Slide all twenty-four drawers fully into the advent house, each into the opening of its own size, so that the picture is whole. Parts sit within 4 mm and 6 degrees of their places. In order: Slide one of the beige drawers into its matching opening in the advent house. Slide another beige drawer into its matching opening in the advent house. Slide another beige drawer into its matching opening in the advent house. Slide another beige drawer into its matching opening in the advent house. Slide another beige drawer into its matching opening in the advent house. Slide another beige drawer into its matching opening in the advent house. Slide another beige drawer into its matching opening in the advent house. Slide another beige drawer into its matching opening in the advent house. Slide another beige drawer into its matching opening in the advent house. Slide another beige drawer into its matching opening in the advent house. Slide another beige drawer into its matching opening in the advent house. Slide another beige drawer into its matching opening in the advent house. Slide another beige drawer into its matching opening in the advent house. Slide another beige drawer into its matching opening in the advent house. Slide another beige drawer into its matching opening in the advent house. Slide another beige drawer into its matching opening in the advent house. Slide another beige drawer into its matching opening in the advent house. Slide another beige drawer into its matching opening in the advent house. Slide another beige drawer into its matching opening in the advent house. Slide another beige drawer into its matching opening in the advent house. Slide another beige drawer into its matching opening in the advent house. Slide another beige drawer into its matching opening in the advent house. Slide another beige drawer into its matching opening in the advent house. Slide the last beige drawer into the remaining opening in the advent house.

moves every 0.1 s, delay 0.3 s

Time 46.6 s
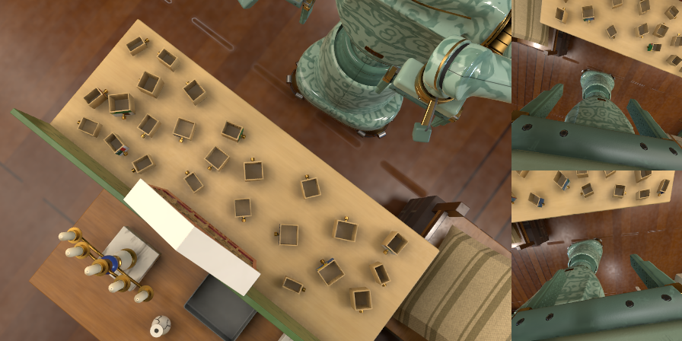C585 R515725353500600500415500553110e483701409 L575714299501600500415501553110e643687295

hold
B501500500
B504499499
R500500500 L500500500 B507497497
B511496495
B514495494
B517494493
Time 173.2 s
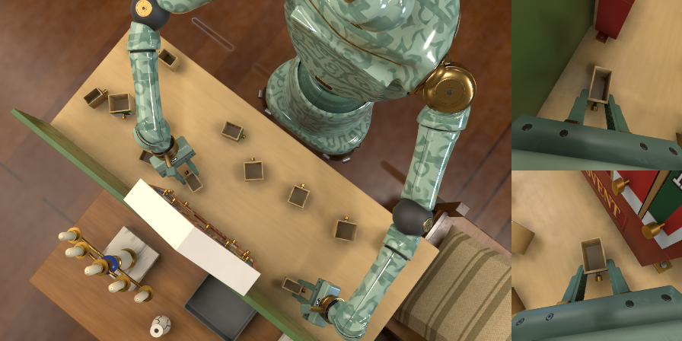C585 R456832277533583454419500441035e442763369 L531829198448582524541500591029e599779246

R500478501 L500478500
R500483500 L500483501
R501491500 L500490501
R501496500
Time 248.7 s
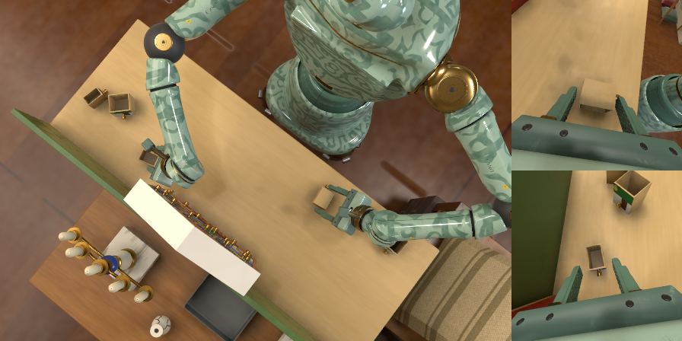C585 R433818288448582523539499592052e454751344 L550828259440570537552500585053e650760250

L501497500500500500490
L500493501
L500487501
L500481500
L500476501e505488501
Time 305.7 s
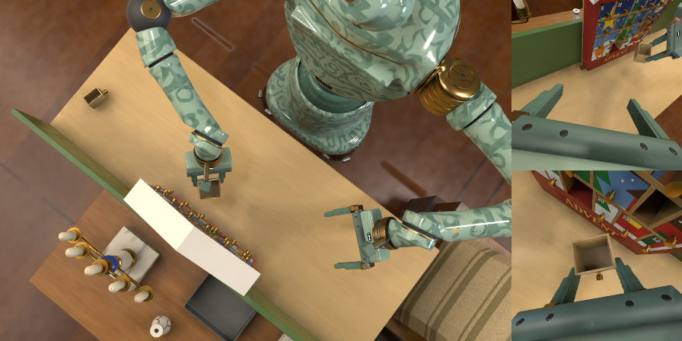C585 R473808270487591461401484494059e450732351 L547774232430570488483500599110e658743254

R521502468491526495500
R507501474494516497500
R494499482497507499500
R492498491499502499500
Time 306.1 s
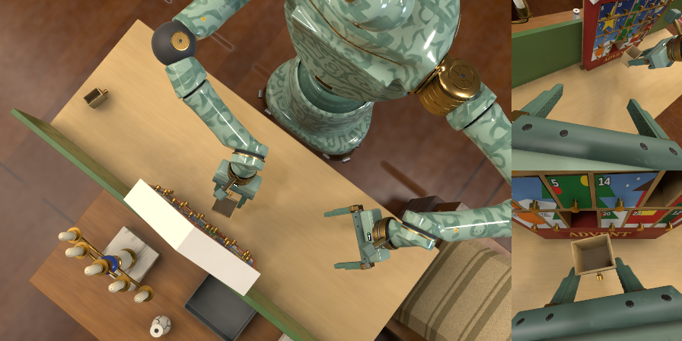C585 R485809257470586458413494549059e465732334 L547774232430570488483500599110e657743254

hold
hold
hold
R497500498
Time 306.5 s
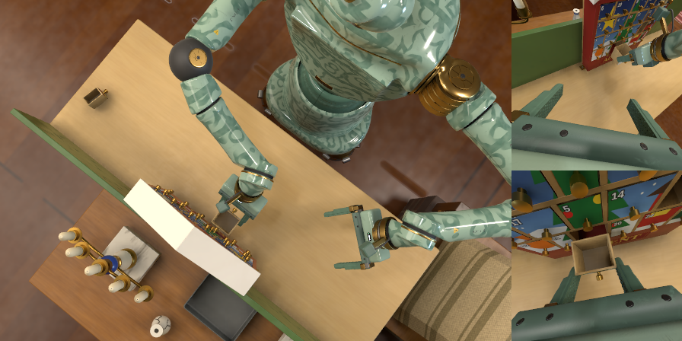C585 R485809248466584458422499562059e471735328 L547774232430570488483500599110e657743254

R494500495
R494500493
R494499492
R493499490
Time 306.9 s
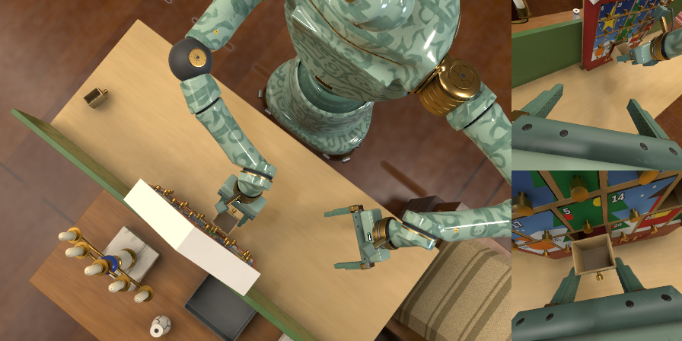C585 R484809247466584458421499562059e471736328 L547774232430570488483500599110e658743254

R491499489
R491499489
R493499491
R496499494
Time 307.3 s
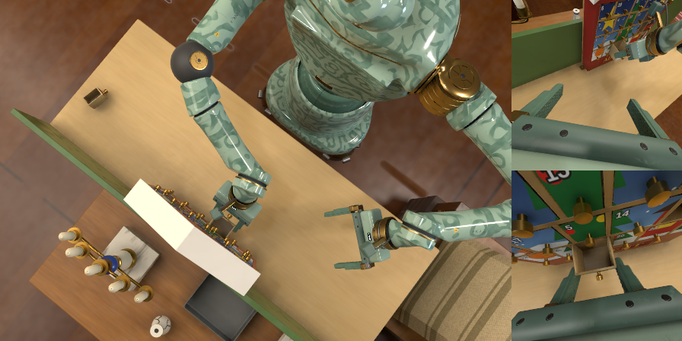C585 R482809244466584458422499562059e472737327 L547774232430570488483500599110e658743254

R498499497499499500510
R499499500500499500507
hold
hold
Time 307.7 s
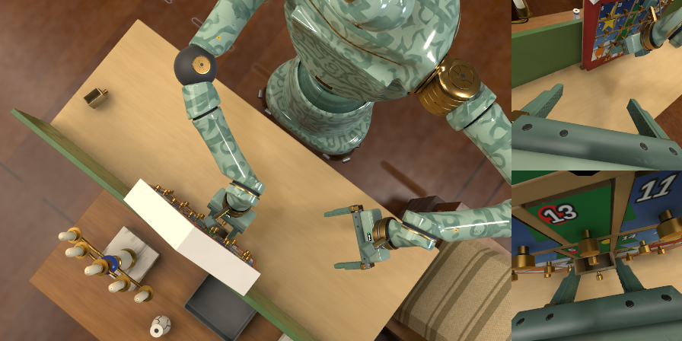C585 R478809240466584458421499562059e473740326 L547774232430570488483500599110e658743254

R501500501
R504500505
R507500509
R508499511
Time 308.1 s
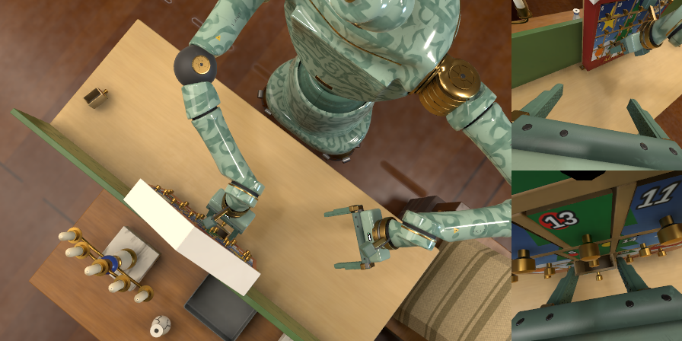C585 R478809240466584458421499561066e473740326 L547774232430570488483500599110e658743254

R508499511
R506499508
R503500504500500500460
R501500502500500500460
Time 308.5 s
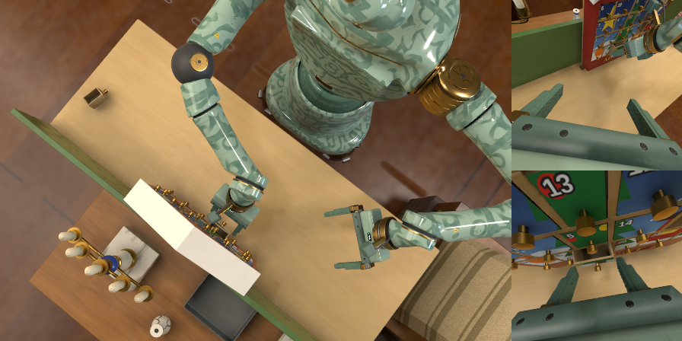C585 R481809243466584458421499561066e472738327 L547774232430570488483500599110e658743254

R501499502500500500460e502495499
R501499501500500500488e502496499
hold
hold
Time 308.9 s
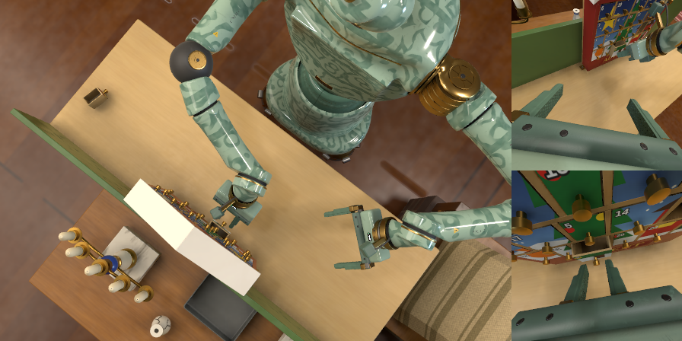C585 R482809245466584458421499561021e471737328 L547774232430570488483500599110e658743254

hold
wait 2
R496499496
R493499492
R492500489
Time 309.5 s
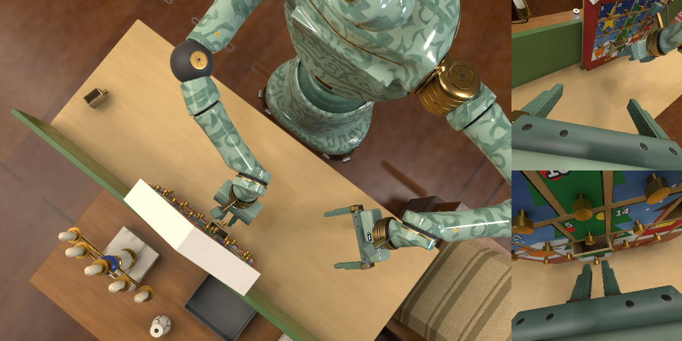C585 R483809245466584458421499561018e471736328 L547774232430570488483500599110e658743254

R491499489
R493499491
R495499494
R497499497
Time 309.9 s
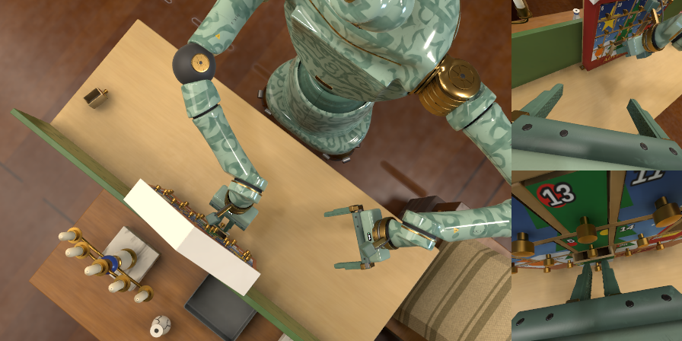C585 R479809240466584458421499561018e473739326 L547774232430570488483500599110e658743254

R500499500
R505500507
R509500517500500500528
R502499531500501500500
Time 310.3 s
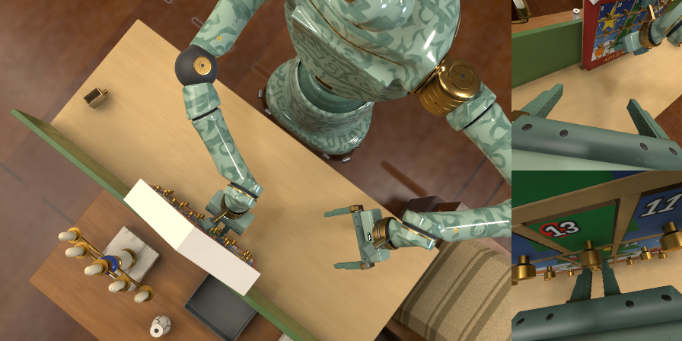C585 R478809239466584458421499561018e473740326 L547774232430570488483500599110e658743254

R490499544500502500500
R473500550500503500500e467484532
R459500550500504500500e465486539
R453500549500506500500
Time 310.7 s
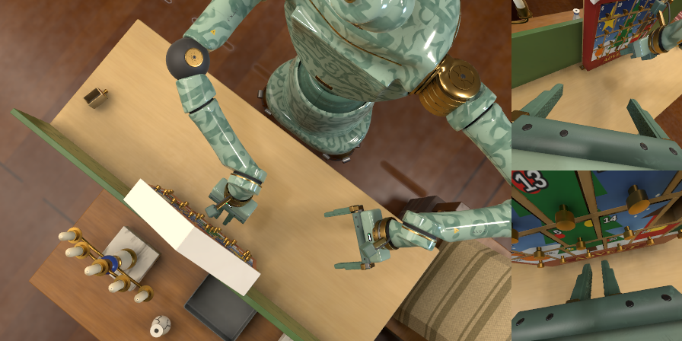C585 R479809249466584458422499562018e469737329 L547774232429570488483500599110e658743254

R452500548500506500500
R451500548500506501500
R450501549501507501500
R452502548501507500500
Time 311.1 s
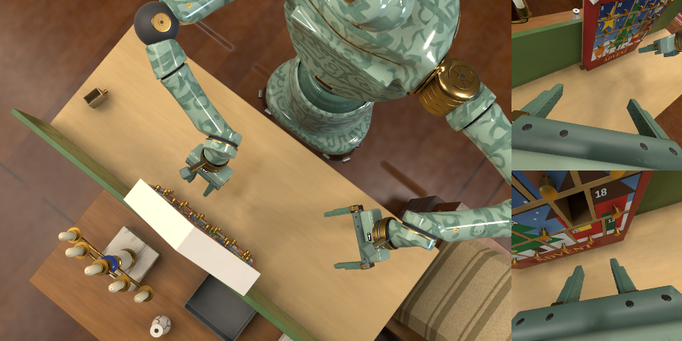C585 R460809273463584460426500568046e450731352 L547774232430570488483500599110e658743254

R452502547500507500500
R452503547500507501500e486514556
R452504548500507501500e491515555
R452505547500507500500e496516553
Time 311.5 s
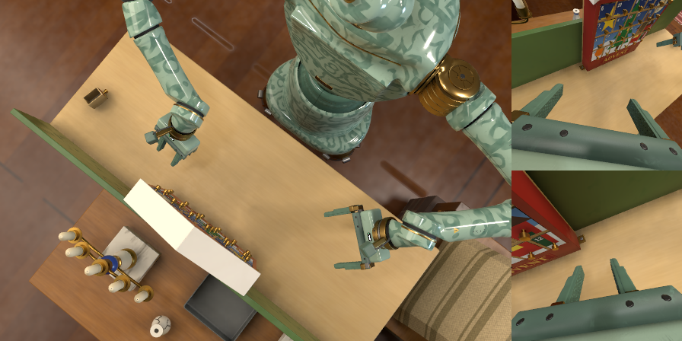C585 R441810291459584463433500574046e442732369 L547774232430570488483500599110e658743254

R452505547500507500500e500517551
R452505548500506501500e504514548
R454505546500505501500e506510540
R455506545500504501500e508508535 Le500497499
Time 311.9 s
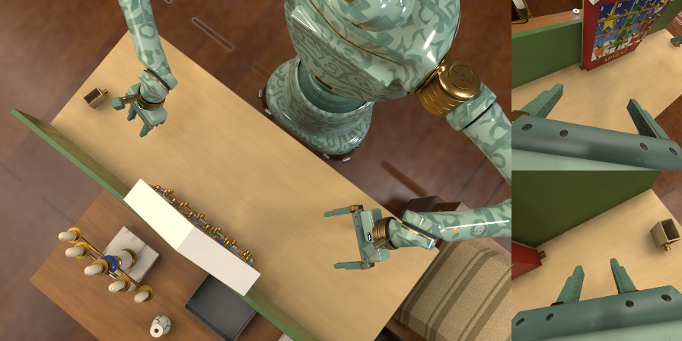C585 R417812315455583468442500581046e438740400 L547774232430570488483500599110e658743254

R458507540500503500500
R472509528500502500500
R486512514500502501500
R495507504
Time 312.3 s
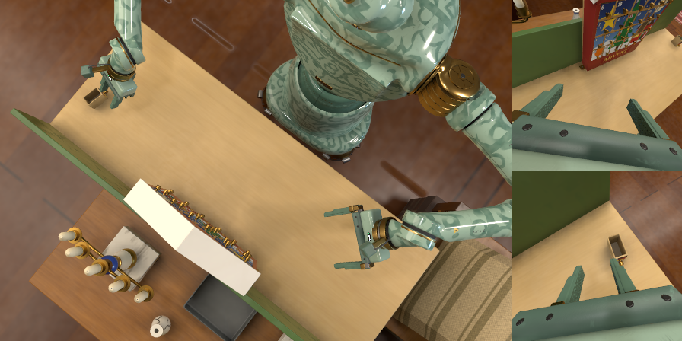C585 R400815333453583470446500584046e441744413 L547774232430570488483500599110e658743254

hold
hold
R501500500
R501500500500499500500
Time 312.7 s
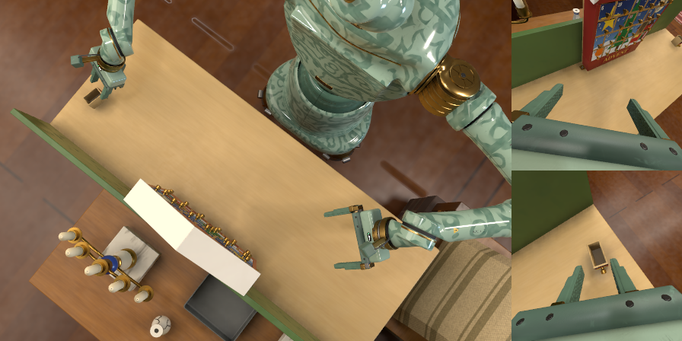C585 R394819339452583471448499585046e442745417 L547774232430570488483500599110e658742254

R499500501500496499500
R496499502500493499500
R495499503500491499500
R496500502500492500500
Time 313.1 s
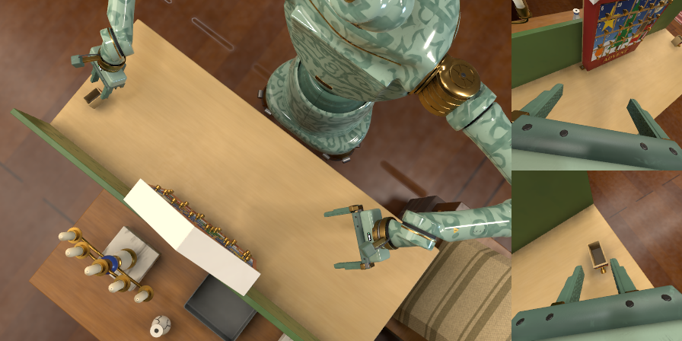C585 R394819339452583471447499585046e442746417 L547774232430570488483500599110e658742254

R497504501500495500500
R499508500
R499512498
R498516498
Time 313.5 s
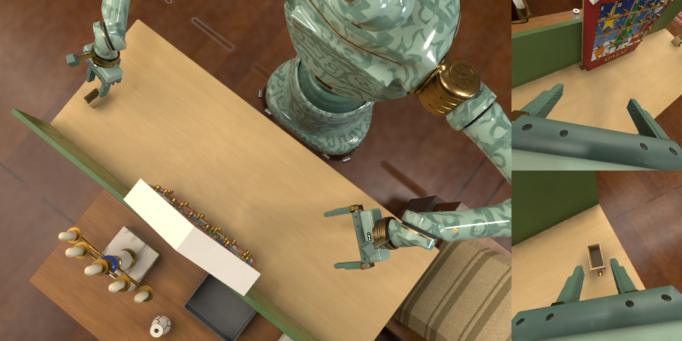C585 R392819339457583465437500578046e443746419 L547774232430570488483500599110e658742254

R498517498
R498516498
R498512499
R499508499
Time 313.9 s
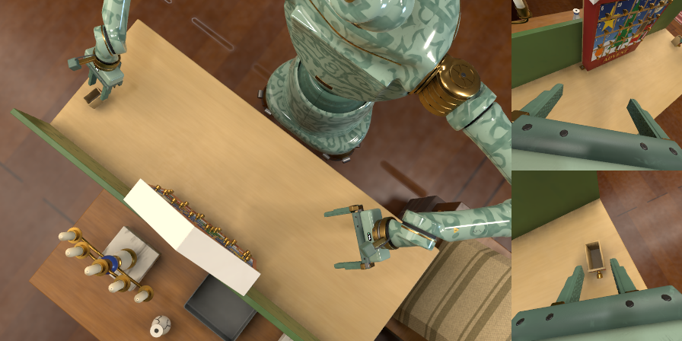C585 R391825339458584465436500577046e442747417 L547774232430570488483500599110e658742254

R500504499
R500503500
hold
hold
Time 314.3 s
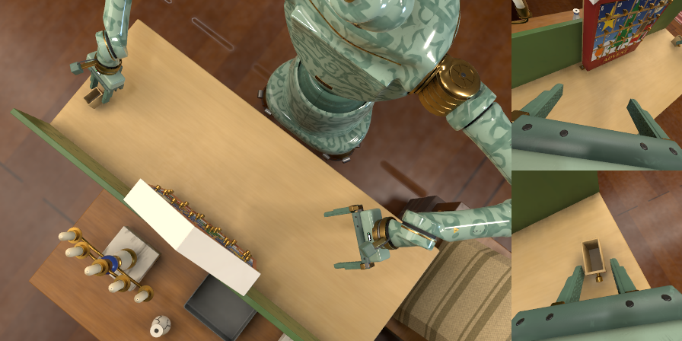C585 R391830338458584465436500577046e441749413 L547774232430570488483500599110e658742254

R500499500500500500460
R500499500500500500460
R500499500500500500460
hold
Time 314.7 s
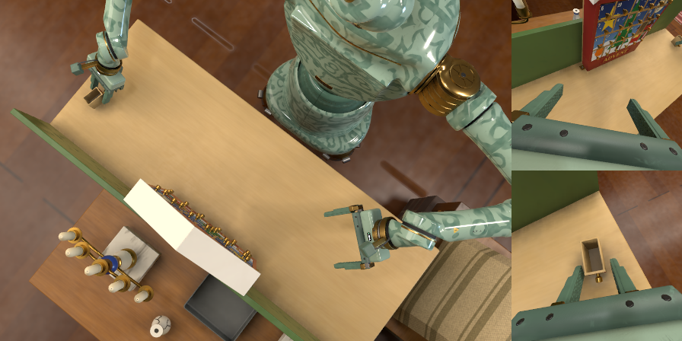C585 R390831338458584465436500577041e441749413 L547774232430570488483500599110e658742254

hold
R501496501
R501492501
R500486501
R500481501
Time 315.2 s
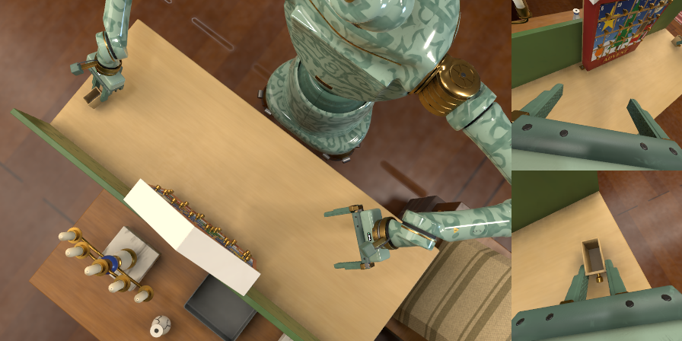C585 R390830338458584465436500577029e441749413 L547774232430570488483500599110e658742254

R501477500
R500475500
R500477500
R500483501
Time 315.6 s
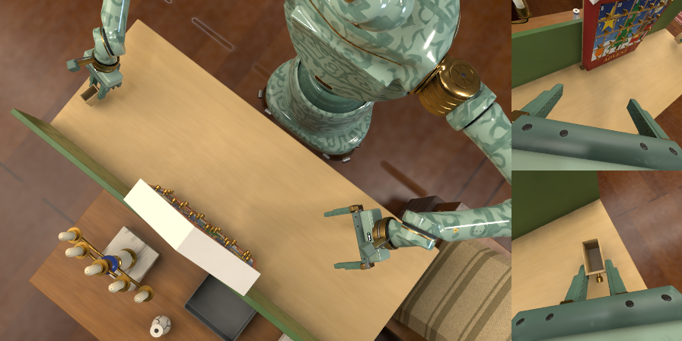C585 R391824338458584465436500577029e441747416 L547774232430570488483500599110e658742254

R500491501
hold
hold
R502490499
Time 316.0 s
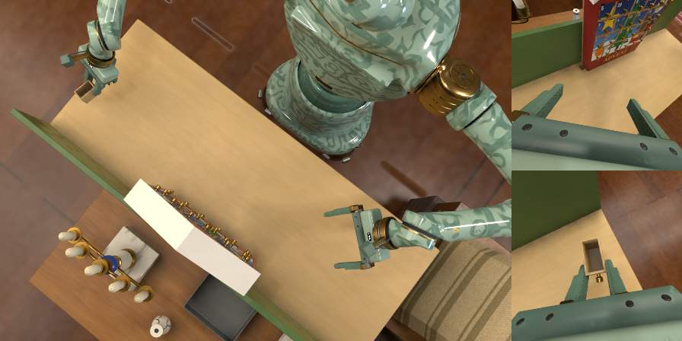C585 R390815338458584465436500577029e442746418 L547774232430570488483500599110e658742254

R506481496
R523480482500499500500
R541483468500498500500
R550486460501497500500
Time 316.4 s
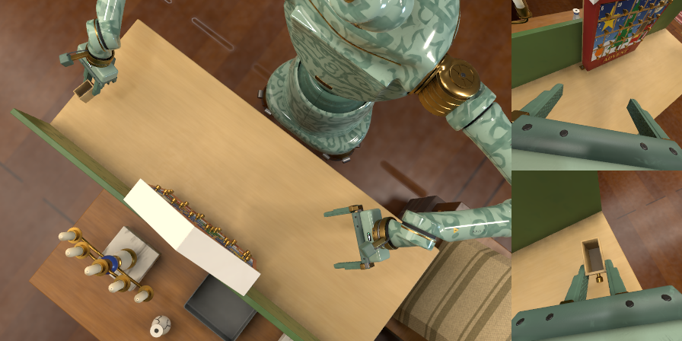C585 R391812338458584465436500577029e443745419 L547774232430570488483500599110e658742254

R552487458501496500500e492488470
R554488458500495499500e493485464
R555488457500495499500
R554490458500495499500
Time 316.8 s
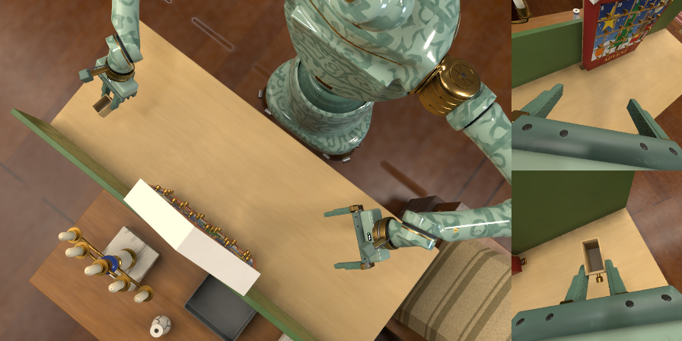C585 R409805323458584464434499575029e441743414 L547774232430570488483500599110e658742254

R554491458500494500500
R553492457500494500500e504484447
R552492456500495500500
R551492456500496500500
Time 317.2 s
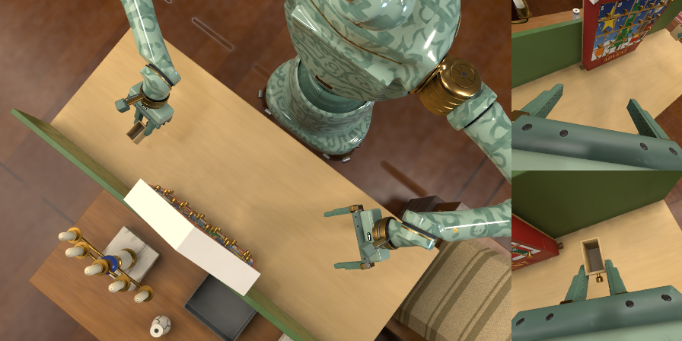C585 R432800304462584461428499570029e438737396 L547774232430570488483500599110e658742254

R551493455500496500500
R543495456500496500500
R532495457
R512497467499498499500
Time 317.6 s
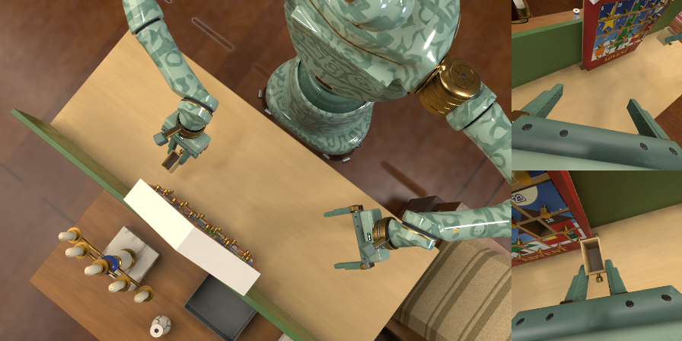C585 R455797284464584459424499565029e442731371 L547774232430570488483500599110e658742254

R496498478
R491499490
hold
hold
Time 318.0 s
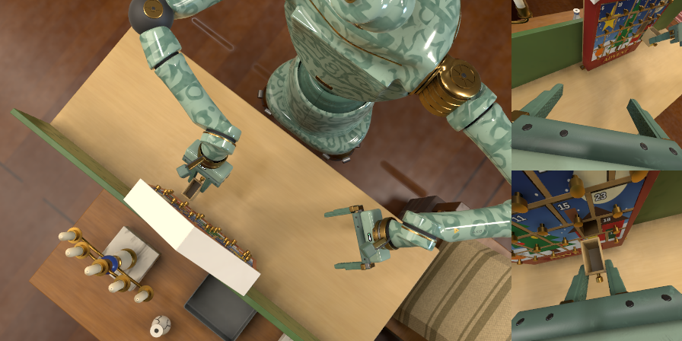C585 R464796266466584458421499562029e451731350 L547774232430570488483500599110e658742254

hold
hold
hold
hold
hold
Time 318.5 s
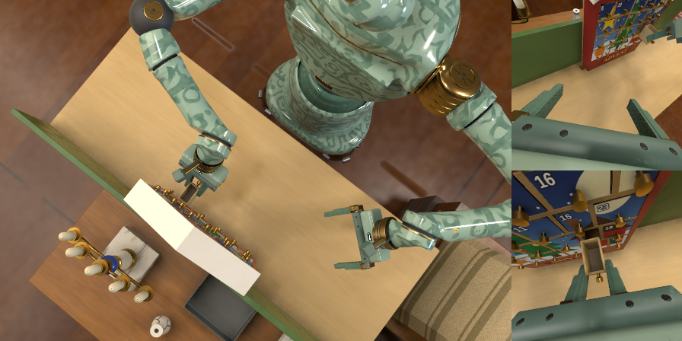C585 R463796265466584458421499562029e451731351 L547774232430570488483500599110e658742254

hold
R497499498
R495500496500501501500
R495500494
R494499492
R493499490
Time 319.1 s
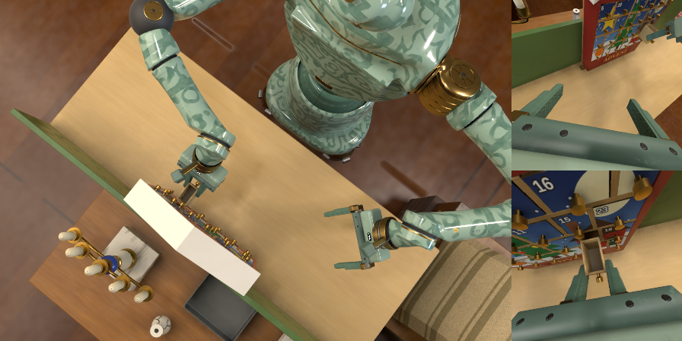C585 R462796265465584458422499562029e451731350 L547774232430570488483500599110e658742254

R492499489
R492499490
R493499492
R496499495
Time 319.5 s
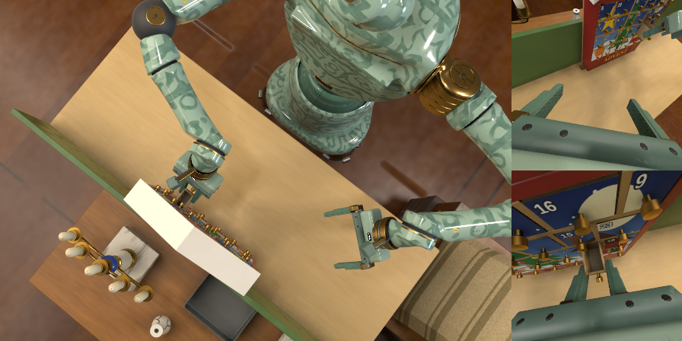C585 R459796260465584458422498562029e452733348 L547774232430570488483500599110e658742254

R498499497499500500510
R499499499500500500507e501498499
Re501496500
hold
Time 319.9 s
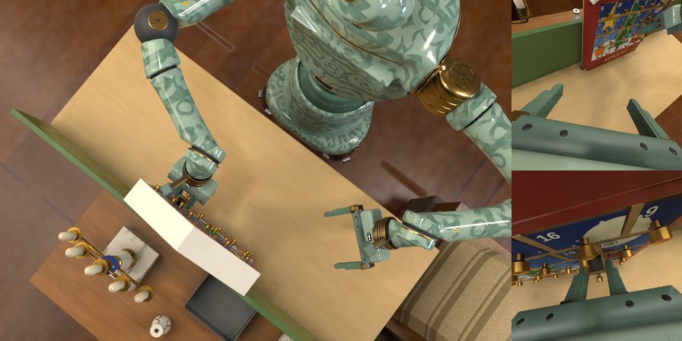C585 R456796257465584458422499562034e453734347 L547774232430570488483500599110e658742254

R501500501
R504500505
R507499510
R509498513499499501500
